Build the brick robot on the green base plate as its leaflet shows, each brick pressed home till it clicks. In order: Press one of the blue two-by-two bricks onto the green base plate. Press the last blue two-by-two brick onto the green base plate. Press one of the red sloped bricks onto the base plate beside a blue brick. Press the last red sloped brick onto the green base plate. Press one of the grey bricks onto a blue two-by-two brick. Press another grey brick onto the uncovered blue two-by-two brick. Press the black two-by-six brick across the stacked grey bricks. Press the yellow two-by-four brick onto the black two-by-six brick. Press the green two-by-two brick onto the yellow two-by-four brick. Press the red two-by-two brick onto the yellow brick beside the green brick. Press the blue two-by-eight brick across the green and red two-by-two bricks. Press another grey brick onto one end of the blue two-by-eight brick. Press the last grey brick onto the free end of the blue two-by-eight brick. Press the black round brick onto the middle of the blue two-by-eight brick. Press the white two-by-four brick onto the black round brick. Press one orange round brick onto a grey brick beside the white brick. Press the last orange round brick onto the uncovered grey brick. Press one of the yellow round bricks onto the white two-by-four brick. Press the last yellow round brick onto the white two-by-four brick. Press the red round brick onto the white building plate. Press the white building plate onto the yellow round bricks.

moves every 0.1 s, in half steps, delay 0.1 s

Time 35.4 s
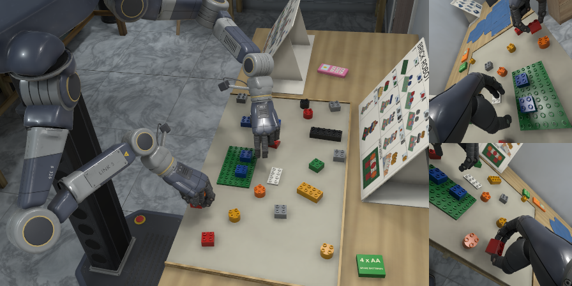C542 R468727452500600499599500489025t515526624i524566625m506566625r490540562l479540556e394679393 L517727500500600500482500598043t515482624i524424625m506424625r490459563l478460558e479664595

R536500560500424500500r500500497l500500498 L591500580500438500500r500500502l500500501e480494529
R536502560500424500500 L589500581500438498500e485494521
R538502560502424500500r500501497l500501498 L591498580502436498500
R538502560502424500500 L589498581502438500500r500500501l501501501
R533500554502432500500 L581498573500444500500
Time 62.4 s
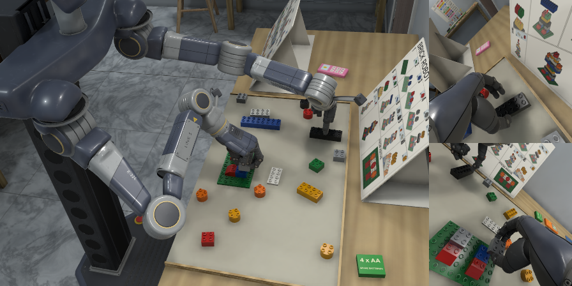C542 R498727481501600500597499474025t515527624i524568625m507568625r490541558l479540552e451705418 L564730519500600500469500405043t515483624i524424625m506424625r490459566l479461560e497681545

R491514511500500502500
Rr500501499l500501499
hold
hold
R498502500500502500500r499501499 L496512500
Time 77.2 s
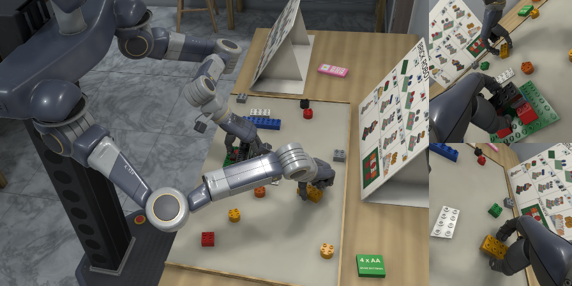C542 R543737460500600500567500574043t515517625i523576625m507576626r490540566l478539560e455693413 L499730490500600500404500527043t515482624i524424625m506424625r490460566l478461560e489696572

L500472498500488500500e515482481
L500474498500490500500e511488481
L500484500500494500500
hold
hold
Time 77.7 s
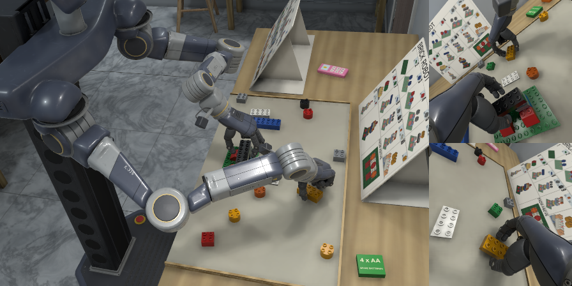C542 R543737460500600500567500574043t515517625i523576625m507576626r490540566l478539560e455693413 L500725490500600500402500520043t515482624i524424625m506424625r490460566l478461560e491693569

hold
L498502500t500495500i500505500m500504500
hold
L498502500i500505500m500504500
Lt500497500i500505500m500504500
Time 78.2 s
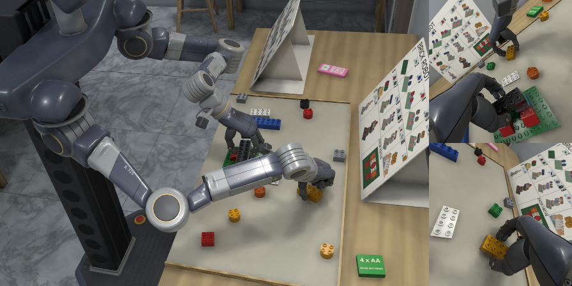C542 R543737460500600500567500574043t515517625i523576625m507576626r490540566l478539560e455693413 L500725490500600500402500520035t515478624i524429625m506428625r490460566l478461560e491694569

L498502502t500497500i500505500m500504500
Li500505500m500504500
Lt500497500i500502500m500504500
L498498500t500502500i500499500m500504500
L498494500t500495499i500504499m500502499
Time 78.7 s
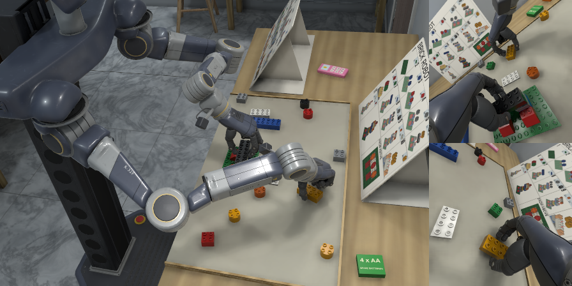C542 R543737460500600500567500574043t515517625i523576625m507576626r490540566l478539560e455693413 L500725490500600500402500520030t515477624i524432626m506433625r490460566l478461560e491694569

L498492500t502481495i499511497m499507497r500500498l501499498
L498492502500506498500t503468489i498516495m499512494r500500497
L496494502500512498500t504466487i498517494m499514494l501500497
L496498502500510500500i497518494m500515494r500500497l501500497
Lr500500497
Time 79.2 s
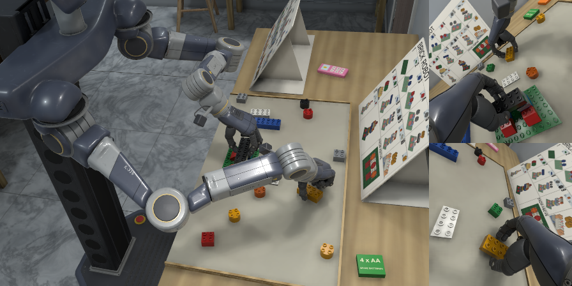C542 R543737460500600500567500574043t515517625i523576625m507576626r490540566l478539560e455693413 L499724490501600500403501526025t515474624i524434625m506434624r490460563l479461557e491693571

Ll500500498
Lt503468488r500500497l500500498
hold
L498500502494500500500r500499497l500499498
L500502502488498499500
L500502502
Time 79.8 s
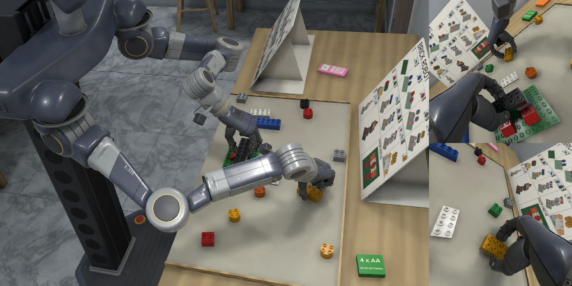C542 R543737460500600500567500574043t515517625i523576625m507576626r490540566l478539560e455693413 L499724490500600496403502525025t515474624i523434625m507433624r490459558l479460553e490695573

L498502502r500499498l500499498
L496504500498500500500
L498506498
L498506500r499499499
L498506502
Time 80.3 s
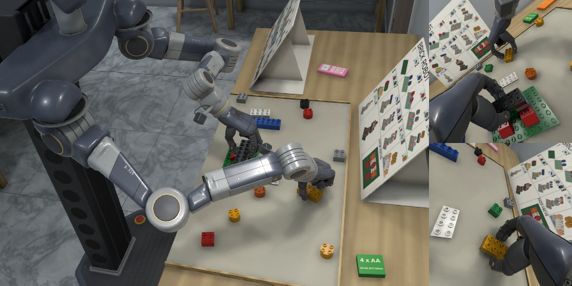C542 R543737460500600500567500574043t515517625i523576625m507576626r490540566l478539560e455693413 L499726490501600494403502525025t515474624i523434625m507433624r490458556l478459551e489696574

L498510500
L498514500
L498518500
L498524500
L498526502
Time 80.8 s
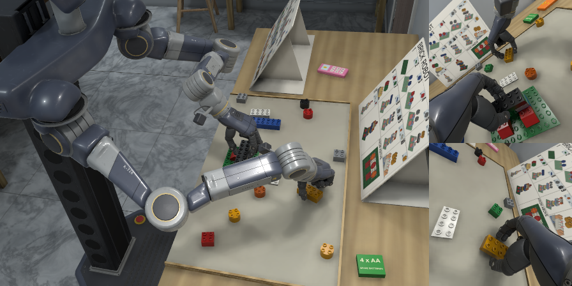C542 R543737460500600500567500574043t515517625i523576625m507576626r490540566l478539560e455693413 L499727490501600493403503525025t515474624i523434625m507434624r490458556l478459551e488697575

L498526502
hold
hold
Rt500505500i500496500m500495500 L498522500510500503500t503475492i499513496m499511496r500499500e507492488
R500502500i500495500m500494500 L498516498516500503500t501491498i500505499m500504499r500499500
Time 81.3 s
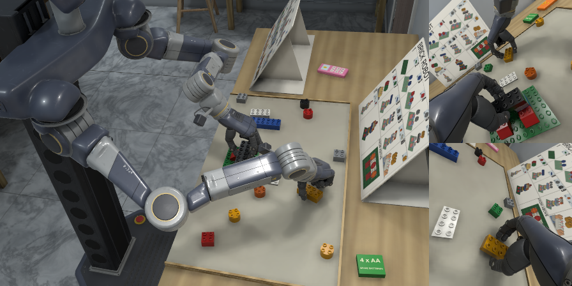C542 R543737460500600500567500574042t515518625i523575625m507575626r490540566l478539560e455693413 L500727490501600495403503525025t515475624i523434625m507434624r490458556l478459551e489696574

Rt500505500m500494500 L498512500t500501500i500499500m500499500r500501500
R500502498t500505500i500495500m500494500 L496508500t500502500i499497500m500498500r500501500
R498500500498500500500t500505500i500496500m500494500 L496500502t500502500i499496500m500497500
Rt500505500i500495500m500494500 L496490502t500503500i500496500m500496500
Rt500500499i500495500m500499499 L496474504t500506500i501493500m500492501r500500503l500500503
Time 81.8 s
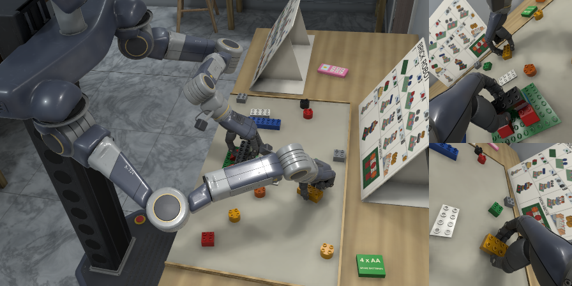C542 R543738460500600499567500574029t515524625i523568625m507567626r490540566l478539560e455693413 L500727490500600500403500525033t515478624i523430625m507431624r490458556l478459551e490695572

R496494500t500503499i501500500m500497499 L497460510t500504500m500494501r500501504l500501503
R496474500t501517496i500495499m499492497r500500499l501500499 L498460538r500501507l501502506
R492452506500506500500t503530491i499490497m499486495r500500497l501500497 L499470572t500501501l500501504e480492569
R466442526500524500500t504538486i497483495m499481492 L496488598r500501504l500500503e458498601
R437442544500544500500t504536486i497483494r500500497 L495502611r500500502l500500502e433506616
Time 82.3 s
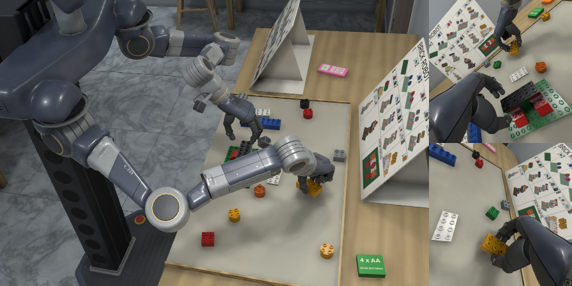C542 R540729462500600499573500569026t515526624i524567625m507567626r490540564l479539557e454691410 L499720504501600500403501525043t515483624i524425625m507425625r490459563l478460557e486693585

R419454555500556500500i498482494m499480491r500500497l501501497 L495506609r500500502e415510614
R414470560500560502500e488514497 L496506600r500500502e404508602
R410476564502564502500i498483494r500500497e505516518 L498508600l501500501e388502595
R404476570500570502500r500501497l500500498e524506537 L497508604e371498588
R404476568500570500500e544498555 L497508604e362496571
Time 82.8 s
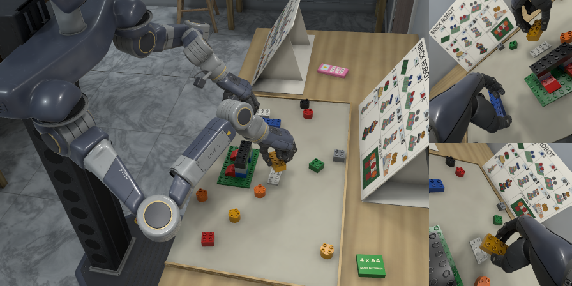C542 R516720478500600500599500517025t515526625i524566625m507566626r490540560l479540554e452694409 L499722533500600500403500525043t515483625i524425625m507425625r490460566l479460559e456694614

R408478566500566500500r500501497l500500498e551496575 L498506596e369494552
R425490551500554502500e545500575 L497504576e396490529
R450510533500536502500e526506557 L497504554
R473518516498520502500m498481492r499501499l500501499 L500502530502498500500
R488510505 L499500510
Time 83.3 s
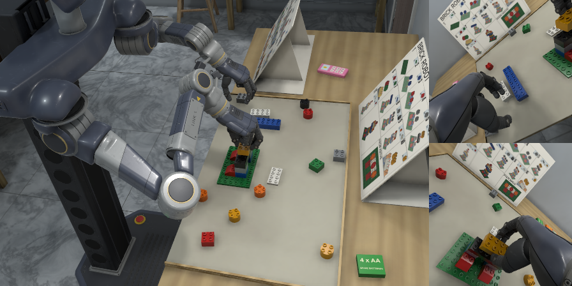C542 R500719490501600500597499474025t515526625i524566625m507566626r490541557l479540552e461695424 L498723552500600500403500525043t515483625i524425625m507425625r490460566l479460559e431693622

hold
Rr500502499l500501499
hold
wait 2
R496498500 L498498498
hold
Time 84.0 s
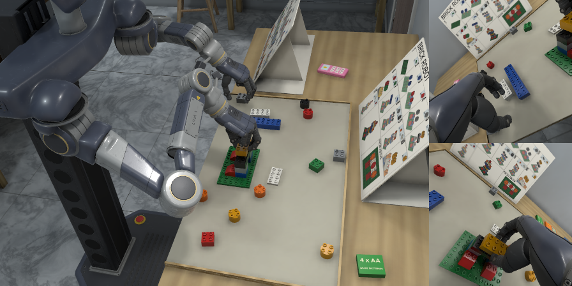C542 R500719490500600499597500474025t515526625i523566625m507566626r490543556l478542551e461695425 L498723552500600500403500524043t515483625i524425625m507425625r490460566l479460559e431692622

hold
R498500498
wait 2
R498500494502498500500
R495502490502496500500
R496504492 L498498498
R498504496
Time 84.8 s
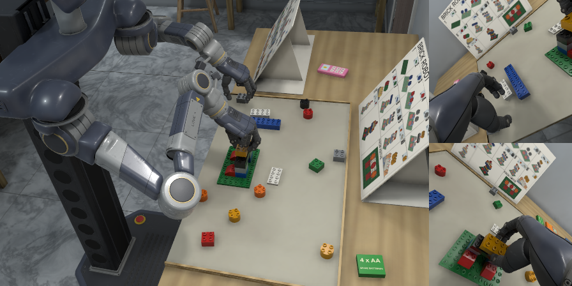C542 R499720489500600500597500476025t515526625i523566625m507566626r490543556l478542551e460696423 L498723552500600500403500524043t515483625i524425625m507425625r490460566l479460559e431692622

R498504500
R498504500
R498506498
R498506498
R498510498
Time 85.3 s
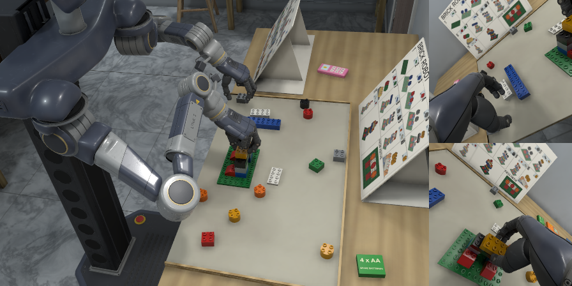C542 R499721489500600500597500476025t515526625i523566625m507566626r490543556l478542551e460696423 L498723552500600500403500524043t515483625i524425625m507425625r490460566l479460559e431692622

R498516498
R498520498
R498524498
R498526498
R498526498
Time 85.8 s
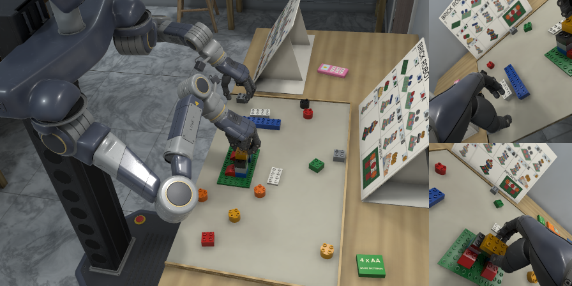C542 R499722489501600501597499476025t515525625i523566625m507565625r490543556l478542551e459697423 L498723552500600500403500524043t515483625i524425625m507425625r490460566l479460559e431692622

hold
R496526498
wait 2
R496520498t502520495i499492498m499491497
R496516498t500501500i500500501m500499500
R496514498t500498500i500501500m500501500
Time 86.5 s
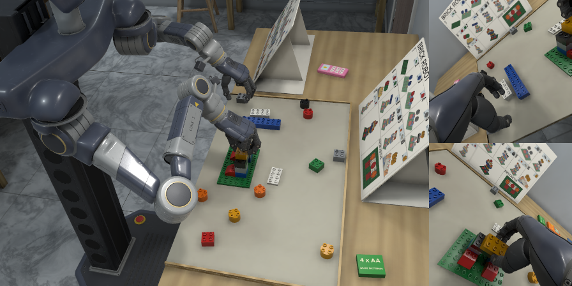C542 R500722489501600501597499476026t515525625i523566625m506565625r490543556l478542551e459698423 L498723552500600500403500524043t515483625i524425625m507425625r490460566l479460559e431693622

R496508498t500498500i500502500m500502500
R496496498t500497500i500503500m500503500
R496486500t500493499i500509500m500508500r500499502l500499501
R496472500t500494499i500509500m500508500r500498505l501498505
R498458498t500497500i500505500r500499504l500499504e514476503
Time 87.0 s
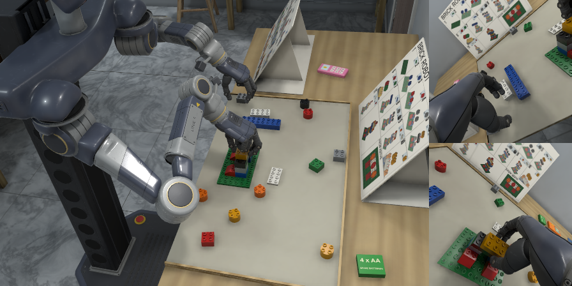C542 R499722489500600500597500476039t515518624i523573625m506572625r490543557l478541551e460697423 L498723552500600500403500524043t515483625i524425625m507425625r490460566l479460559e431692622

R498442498r500498506l501498504e522456503
R498432498t500501500r500499505l500499504e528436498
R498442500t500501500l501499504e524432495
R498460500l500501503e516446493
R498480498r500500502l501500502e508468496
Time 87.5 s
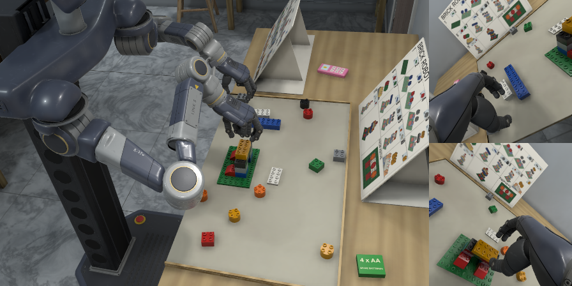C542 R499707489500600500597500476043t515517624i523575625m506576625r490541564l479539558e465682423 L498723552500600500403500524043t515483625i524425625m507425625r490460566l479460559e431692622

R498494498l500500501e502492498
hold
hold
L498498498
R498490498e500490500 L498488498e500488500
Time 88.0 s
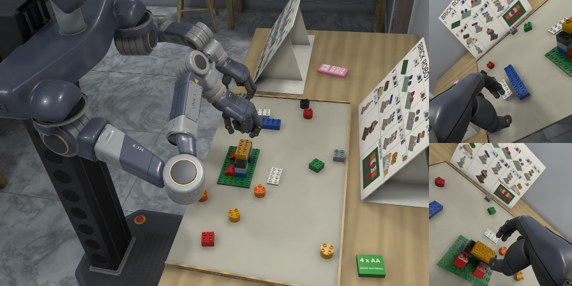C542 R499706489500600500597500476043t515518624i523575625m506576625r490541566l478539560e466681423 L498723552500600500403500524043t515483625i524425625m507425625r490460566l479460559e431692622

R498472498e500472500 L498472500e500472500
R498458498e500460500 L498458500e502460500
R496450498e502456502 L498450498e506456500
R498450498e502454502 L498448498e506454500
R498456500e500458500 L498456498e502458500
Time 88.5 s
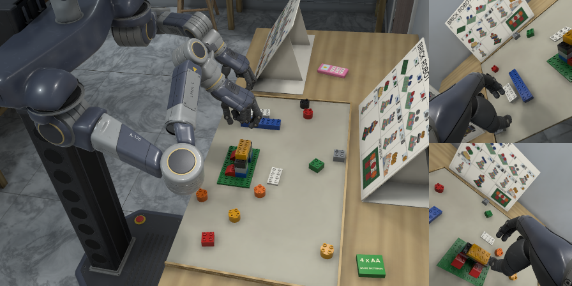C542 R499694489500600500597500476043t515518624i523575625m506576625r490541566l478539560e466670423 L498712552500600500403500524043t515483625i524425625m507425625r490460566l479460559e432682623

R498468500e498464498 L498470498e496464498
L498486500
hold
hold
L498498498
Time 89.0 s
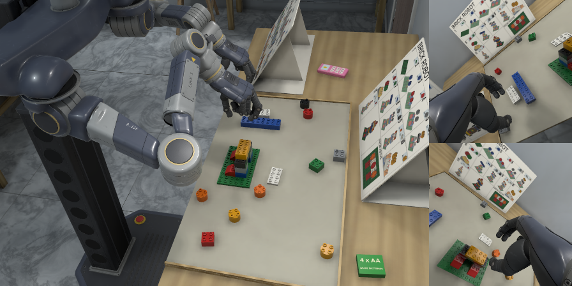C542 R499691490500600500597500476043t515518624i523575625m506576625r490541566l478539560e466666423 L498708552500600500403500524043t515483625i524425625m507425625r490460566l479460559e431677622

hold
R496500494 L498498496
R491506481500498500500e490492475 L511502481500504500500
R484518465500496500500e479484449 L528508460500510500500
R474530441500494500500e461478424 L546516437500516500500
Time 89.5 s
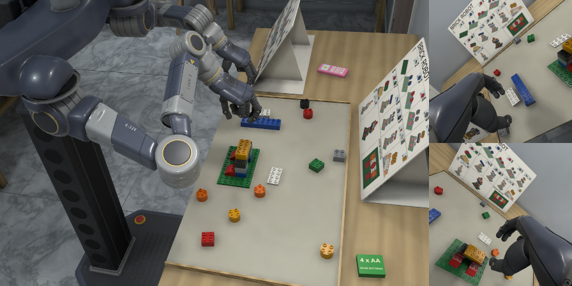C542 R498693486500600500597500477043t515518624i523575625m506576625r490541566l478539560e463664417 L501709548500600500404500528043t515483625i524425625m507425625r490460566l479460559e438678621

R467540424500494500500e442494409 L559522420500518500500
R462548412500492500500e420518407 L568524410500520500500
R460552406500492500500e398532406 L572522403500524500500
R458552404500492500500e380532413 L572524401498524498500
R458550404500492500500e363526418 L572524403498524498500
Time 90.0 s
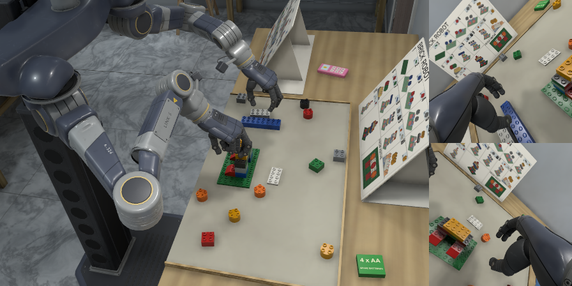C542 R488706462500600500599500484043t515518624i523575625m506576625r490541566l478539560e439668392 L521716523499600500412499547043t515483625i524425625m507425625r490460566l479460559e467679607

R458550404500492500500e352516433 L574524405500524498500
R458552404500492500500e343506450 L574524405500522498500
R460552404500492500500e342496468 L574524405498522498500
R460550408500492500500e351486483 L574524405498524496500
R465550418500492500500e375480496 L569524414498522496500
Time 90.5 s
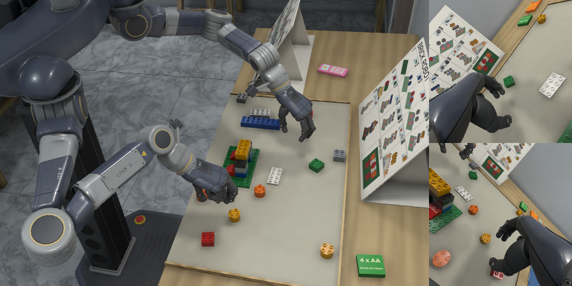C542 R477721436500600500600500493043t515518624i523575625m506576625r490541566l478539560e397669380 L541723497499600500424499566043t515483625i524425625m507425625r490460566l479460559e487676584

R472546432500494500500e408480504 L559526426498518498500
R481538453 L543526451498512498500
R489530477 L524526474498506498500
R494516492500500500500 L511516491l500501501
hold
